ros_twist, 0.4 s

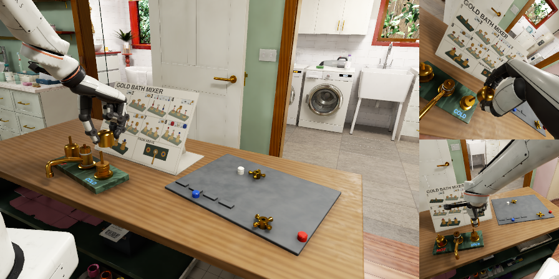R 568 2 169, 1 -1 -100, 86 -51 1, 40, tips 22 35 177, 34 97 178, 9 96 178, -15 61 79, -31 60 72. Base. Camera -191 -369 464, 93 6 -36, 8 -100 2

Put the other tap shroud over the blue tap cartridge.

twist: {linear: {x: 0.000, y: 0.044, z: -0.024}, angular: {x: 0.00, y: 0.01, z: 0.03}}
gripper: {position: 0.025}
thumb: {thumb_x: 0.000, thumb_y: 0.000, thumb_z: 0.000}
index: {index_x: 0.000, index_y: 0.000, index_z: 0.000}
middle: {middle_x: 0.000, middle_y: 0.000, middle_z: 0.000}
ring: {ring_x: 0.000, ring_y: 0.000, ring_z: 0.000}
little: {little_x: 0.000, little_y: 0.000, little_z: 0.000}
cmd_vel: {linear: {x: 0.000, y: 0.000}, angular: {z: 0.000}}
